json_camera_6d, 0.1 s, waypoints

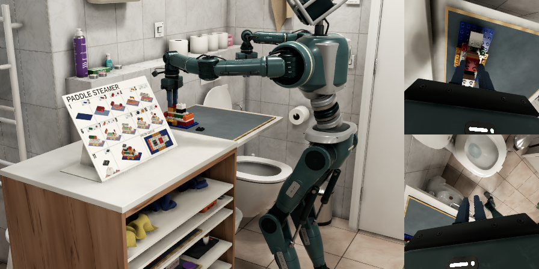R 238 -323 2595, 1 95 30, 96 -9 26, 12. L -136 -144 2211, 1 95 30, 54 -26 80, 29. Base. Camera 1506, 0 -95 -30
{"right": {"position": [0.238, -0.323, 2.595], "rotation": [-0.273, -0.287, 0.918, 0.962, -0.090, 0.258], "gripper": 0.012}, "left": {"position": [-0.136, -0.144, 2.211], "rotation": [-0.843, -0.159, 0.513, 0.537, -0.259, 0.803], "gripper": 0.029}, "base": [0.000, 0.000, 0.000]}

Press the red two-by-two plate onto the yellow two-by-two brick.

{"right": {"position": [0.238, -0.322, 2.595], "rotation": [-0.273, -0.288, 0.918, 0.962, -0.085, 0.260], "gripper": 0.012}, "left": {"position": [-0.134, -0.157, 2.206], "rotation": [-0.845, -0.154, 0.512, 0.535, -0.256, 0.805], "gripper": 0.029}, "base": [0.000, 0.000, 0.000]}
